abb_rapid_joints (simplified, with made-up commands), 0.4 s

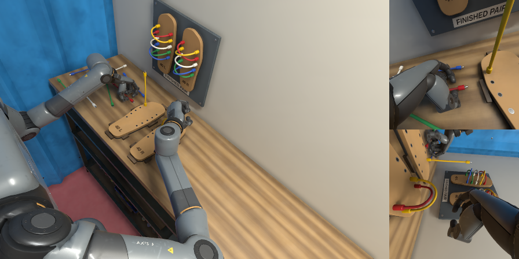R joints 56 54 -75 110 -19 -33 39, 631 4 136, 86 -1 -50, 19 93 30, 8, tips 17 29 108, 25 64 109, 6 44 75, -13 40 67. L joints 7 22 4 111 25 -84 34, 561 316 3, -1 -35 -94, -94 -32 13, 8, tips 17 -29 108, 26 -64 109, 6 -44 74, -13 -40 66. Torso joints 618. Base. Camera 166 -424 779, 51 42 -75, 75 -65 15
T_ROB_R: MoveAbsJ [55.8,54.3,-75.3,110.2,-18.7,-32.9,39.3], v10, fine, tool0;
T_ROB_R: g_MoveTo 8.3;
T_ROB_R: Set_thumb [17.4,29.2,107.9];
T_ROB_R: Set_index [25.5,63.9,109.2];
T_ROB_R: Set_middle [5.6,44.0,75.1];
T_ROB_R: Set_ring [-13.1,40.4,66.5];
T_ROB_L: MoveAbsJ [7.1,22.0,3.7,111.3,25.1,-83.7,34.2], v10, fine, tool0;
T_ROB_L: g_MoveTo 8.1;
T_ROB_L: Set_thumb [17.1,-29.2,107.8];
T_ROB_L: Set_index [25.5,-63.8,108.7];
T_ROB_L: Set_middle [5.6,-43.8,74.4];
T_ROB_L: Set_ring [-13.1,-40.5,66.3];
Set_torso [617.6];
Set_base [0.0,0.0,0.0];

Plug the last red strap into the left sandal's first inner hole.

T_ROB_R: MoveAbsJ [55.8,54.2,-75.3,110.1,-18.6,-32.9,39.3], v10, fine, tool0;
T_ROB_R: g_MoveTo 8.5;
T_ROB_R: Set_thumb [17.1,28.3,107.2];
T_ROB_R: Set_index [25.4,64.7,108.5];
T_ROB_R: Set_middle [5.6,43.9,74.7];
T_ROB_R: Set_ring [-13.2,40.7,66.6];
T_ROB_L: MoveAbsJ [6.8,21.9,3.6,111.0,25.0,-83.1,34.0], v10, fine, tool0;
T_ROB_L: g_MoveTo 8.0;
T_ROB_L: Set_thumb [17.0,-29.3,107.8];
T_ROB_L: Set_index [25.6,-63.8,108.7];
T_ROB_L: Set_middle [5.6,-43.4,74.5];
T_ROB_L: Set_ring [-13.5,-40.5,65.9];
Set_base [-0.1,0.0,0.0];
